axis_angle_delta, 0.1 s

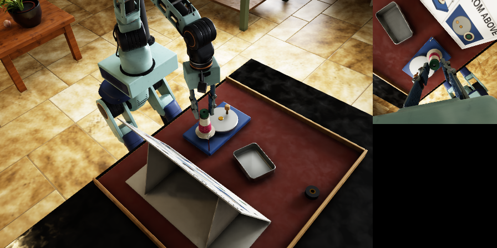R 496 -83 1074, 0 0 -100, -49 -87 0, 37. Base. Camera 1051 -625 1853, -52 44 -73, 70 71 -8

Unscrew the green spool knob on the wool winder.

position: 0.1 0.0 0.2; rotation: 0.03 -0.04 -1.00 9.5
base: 0.0 0.0 0.0
